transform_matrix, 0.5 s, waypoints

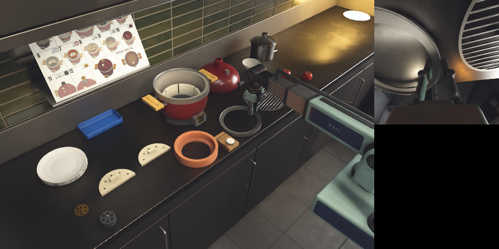R 675 -128 34, 0 -9 -100, 0 -100 9, 20. Base. Camera -44 955 1028, 56 -50 -65, -67 -75 0
matrix: 1.000 -0.001 -0.002 0.675 -0.001 -0.996 -0.091 -0.128 -0.002 0.091 -0.996 0.034; gripper: 0.020
base: 0.000 0.000 0.000

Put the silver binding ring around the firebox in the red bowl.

matrix: 0.999 0.034 0.002 0.706 0.034 -0.990 -0.136 -0.108 -0.003 0.136 -0.991 0.210; gripper: 0.000
